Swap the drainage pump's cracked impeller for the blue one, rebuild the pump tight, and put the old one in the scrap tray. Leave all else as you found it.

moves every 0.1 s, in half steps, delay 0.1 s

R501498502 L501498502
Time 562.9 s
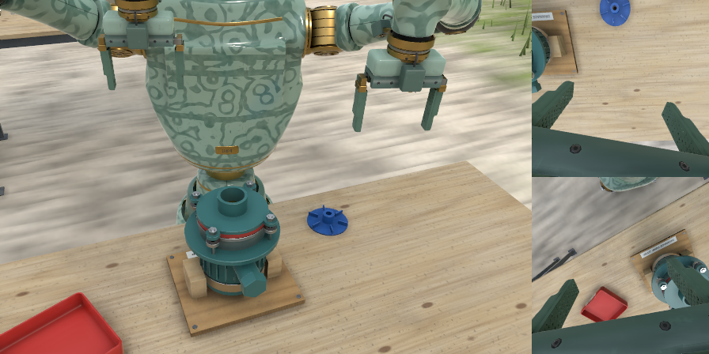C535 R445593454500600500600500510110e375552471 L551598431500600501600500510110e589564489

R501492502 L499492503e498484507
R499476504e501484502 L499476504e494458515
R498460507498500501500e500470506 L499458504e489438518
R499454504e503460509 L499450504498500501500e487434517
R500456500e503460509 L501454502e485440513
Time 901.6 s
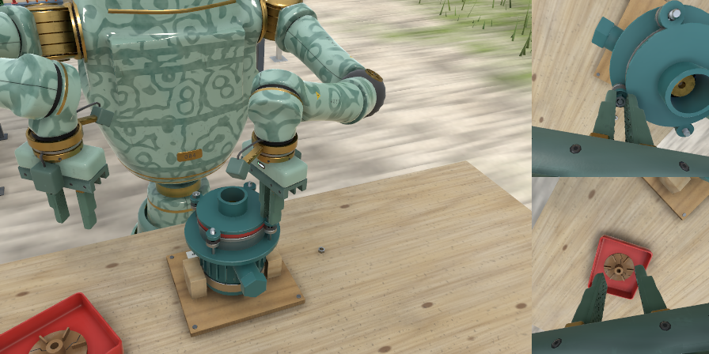C535 R428619391500600500596500473036e359564413 L501631409500600500439500579012e544597463

hold
hold
L501498502500492500500
L501498502500452500500
L501498502500412500500
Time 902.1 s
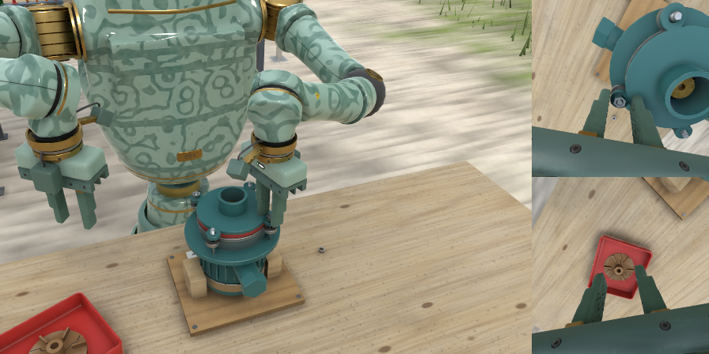C535 R428619391500600500596500473036e359564413 L501631409500600500434500575026e544597463

L501498502500392500500
L500498500499390503500
L500498500499392503500
L501498502500390500500
L501498502500390500500
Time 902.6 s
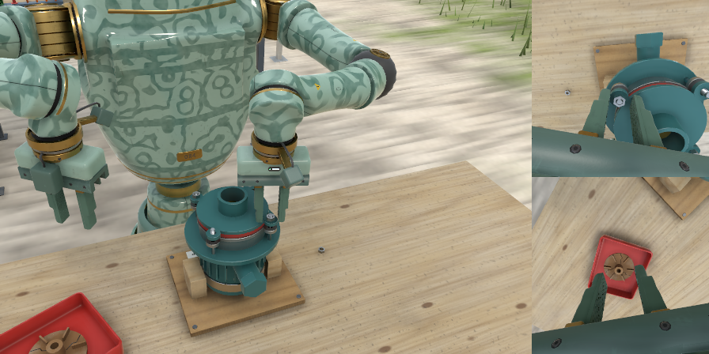C535 R428619391500600500596500473036e359564413 L501631409500600500401500484026e547588463

L500498500499390503500
L500500500499390503500
L501500502501390502500
L501498502500390500500
L500496500500390500500
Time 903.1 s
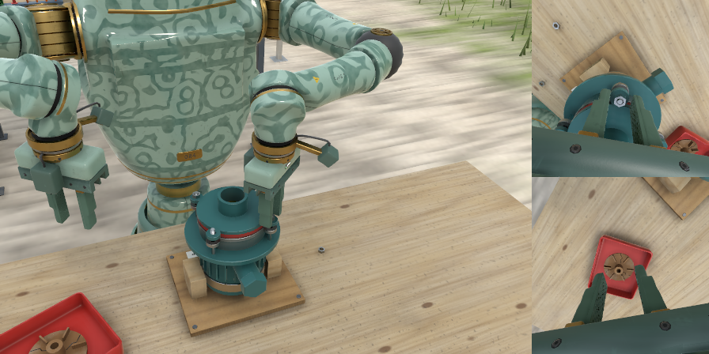C535 R428619391500600500596500473036e359564413 L501631409500600500465500406026e549578464

L498498501499390503500
L499498503499392503500
L501498502501390502500
L500498500501390502500
L498498501500390500500
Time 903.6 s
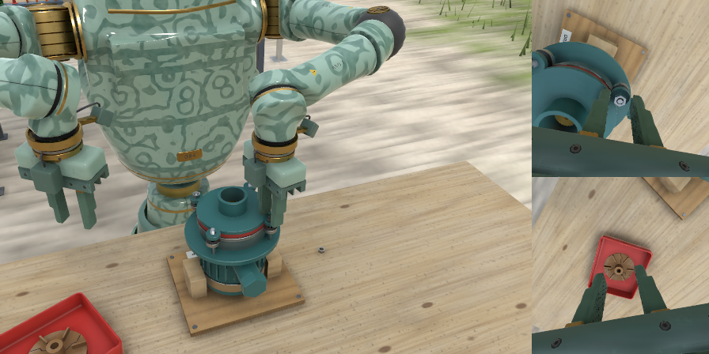C535 R428619391500600500596500473036e359564413 L501631409500600500564500423026e548569464

L499498503500390500500
L501498502499392503500
L501500502499400503500
L500500500500436500500
L500498500500478500500
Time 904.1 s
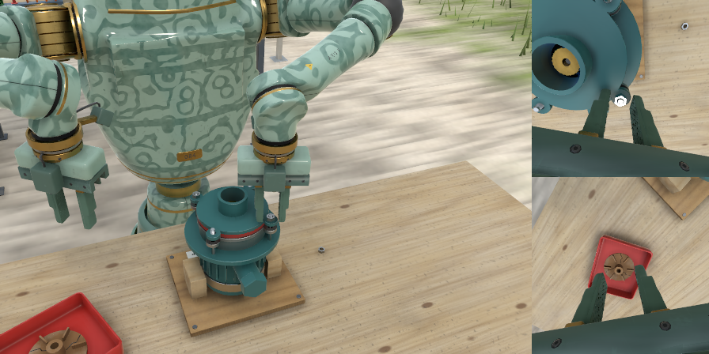C535 R428619391500600500596500473036e359564413 L501631409500600500600500504026e545559464

hold
L501498502
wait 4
L501498502
hold
hold
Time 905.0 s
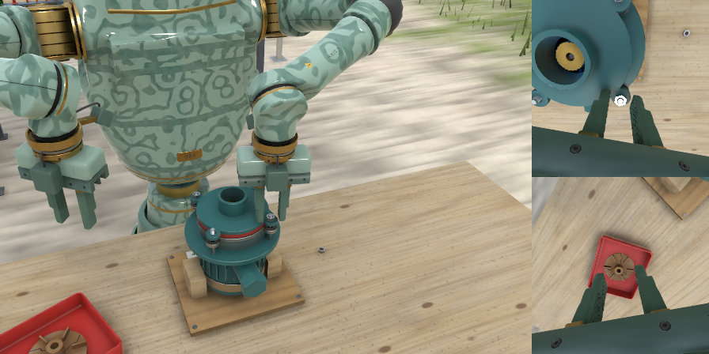C535 R428619391500600500596500473036e359564413 L501631409500600500599500514026e545559465

hold
L498498501500500500474
hold
hold
hold
L498500501500526500500
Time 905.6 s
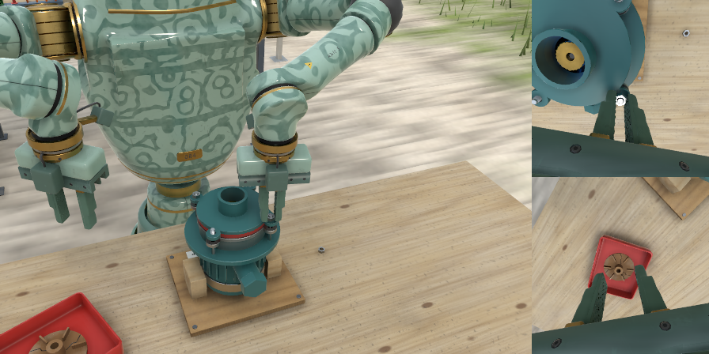C535 R428619391500600500596500474036e359564413 L501631409500600500599500514012e545558465

L498500501500568500500
L499500503502598499500
L499500503501608497500
L498500501499610498500
L498500501500610500500
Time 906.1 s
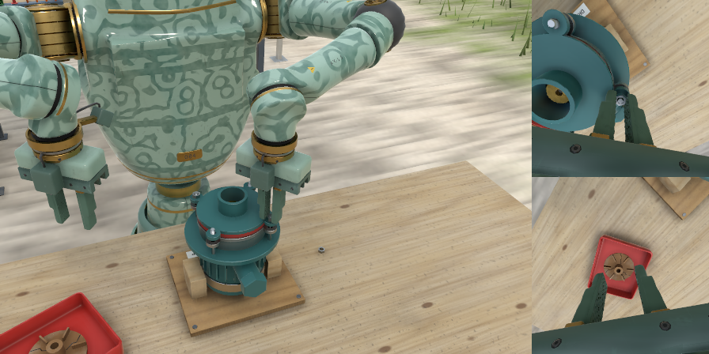C535 R428619391500600500596500473036e359564413 L501631409500600500582500442012e547565464

L500500500500608500500
L500500500500608500500
L500500500499608498500
L500500500499608498500
L500500500499610498500
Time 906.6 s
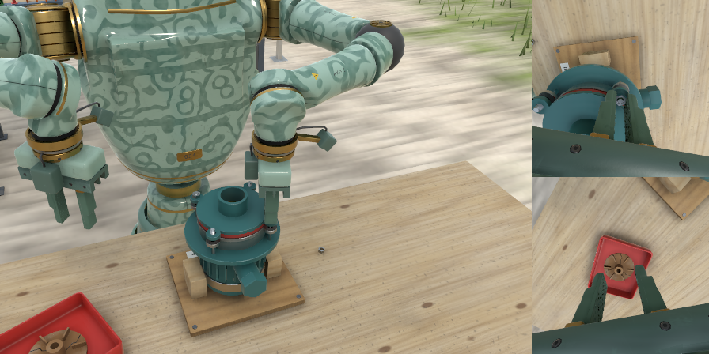C535 R428619391500600500596500473036e359564413 L501631409500600500493500400012e549575464

L500500500499610498500
L500500500499608498500
L500500500500606500500
L500500500500608500500
L500500500499608498500
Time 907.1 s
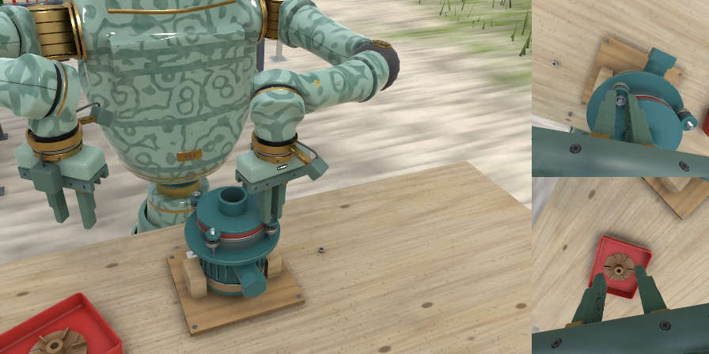C535 R428619391500600500596500473036e359564413 L501631409500600500410500455012e548584463

L500500500499608498500
L498500501499608498500
L498500501499608498500
L498500501500608500500e487536498
L498500501502608499500
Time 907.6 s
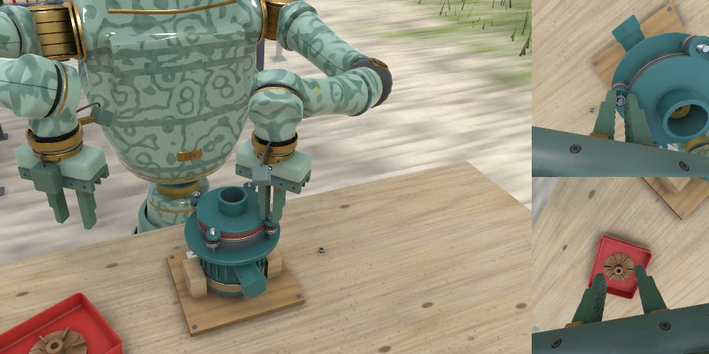C535 R428619391500600500596500473036e359564413 L501631409500600500411500545012e546592463

L498500501500608500500
L498500501500584500500e485532501
L498500501500540500500
hold
hold
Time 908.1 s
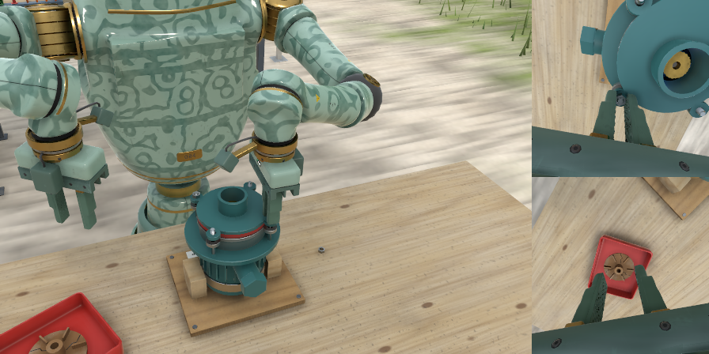C535 R428619391500600500596500474036e359564413 L501631409500600500469500595012e543600463

L498500501500502500500
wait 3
L498500501498522501500
L498500501500560500500
L498500501500564500500
L498500501500536500500
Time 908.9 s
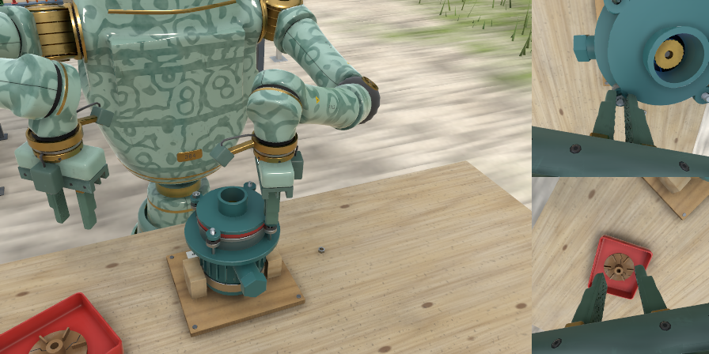C535 R428619391500600500596500473036e359564413 L501631409500600501495499600013e542601463

hold
hold
L500500500498502501513
hold
hold
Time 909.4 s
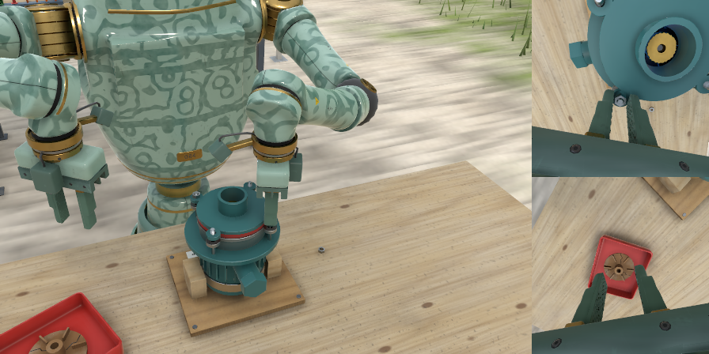C535 R428619391500600500596500473036e359564413 L501631409500600500503500600018e541602463

hold
L499494503
L500472506500496500500
L501450515500488500500
L499452549500456500500
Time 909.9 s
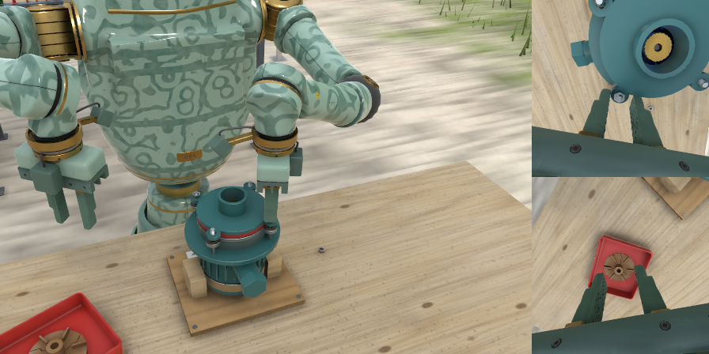C535 R428619391500600500596500473036e359564413 L501627409500600500502500600026e542600462

L500468587500422500500
L501486611501402502500e575450547
L500496620501394504500e568454551
L498502621501390502500e562450553
L499510616501388502500
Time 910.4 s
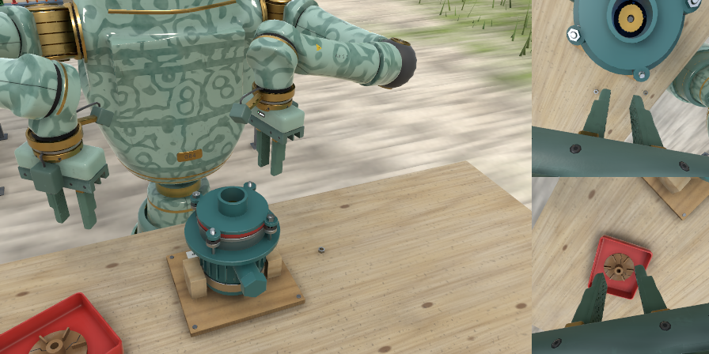C535 R428619391500600500596500474036e359564413 L501621435500600499430501571026e558585472

L501526603501386504500
L501544586503388503500
L501564565503388501500
L499582547503388501500
L498600530501390502500e507550508
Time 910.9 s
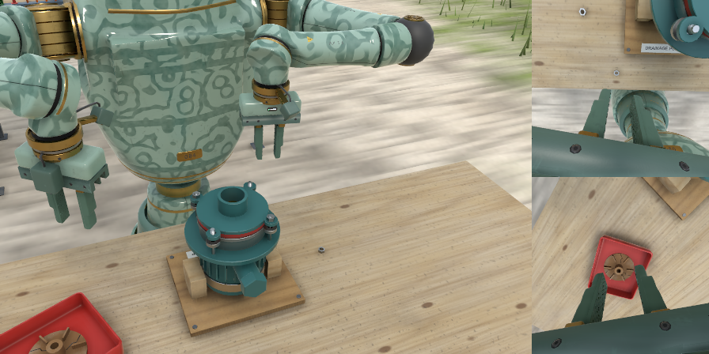C535 R428619391500600500596500473036e359564413 L501633458500600499404500472026e568578483

L500612519501390502500e503568508
L500610513501396502500e499570509
L499602511498408501500
L501582508498438501500
L499558504500468500500
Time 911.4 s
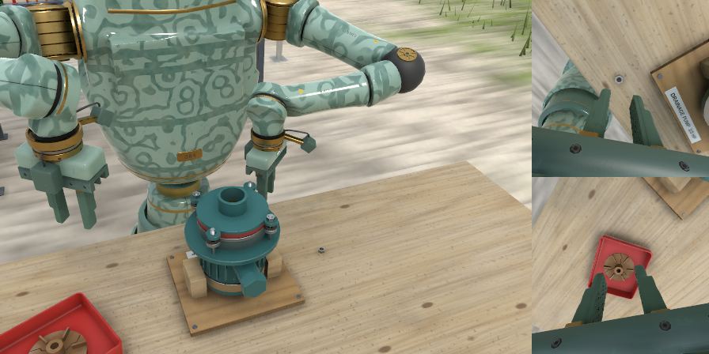C535 R428619391500600500596500473036e359564413 L500662463500600500466500406026e568594485

L501530502500488500500
hold
hold
hold
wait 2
L500518500
